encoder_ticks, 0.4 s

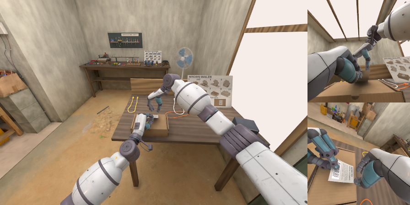R joints 92 18 -49 68 69 -79 -28, 891 -10 947, -3 -6 -100, 44 90 -7, 24, tips 21 36 154, 30 80 155, 6 80 155. L joints 47 27 -40 109 -52 -30 105, 795 15 947, 79 -48 -37, -52 -21 -83, 0, tips 22 -49 152, 25 -64 154, 9 -56 78. Torso joints 436. Base. Head 0 31. Camera 226 0 1413, 85 0 -52, 0 -100 0
3096,2252,1491,2823,2836,1154,1731,24,21,36,154,30,80,155,6,80,155,2587,2359,1595,3291,1459,1712,3240,0,22,-49,152,25,-64,154,9,-56,78,436,0,0,2048,2048,2406

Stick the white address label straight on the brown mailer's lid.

3061,2268,1489,2870,2826,1164,1751,24,21,36,154,30,81,155,6,80,154,2600,2375,1577,3301,1522,1684,3210,0,26,-62,147,27,-50,148,9,-56,78,436,0,0,2048,2048,2406
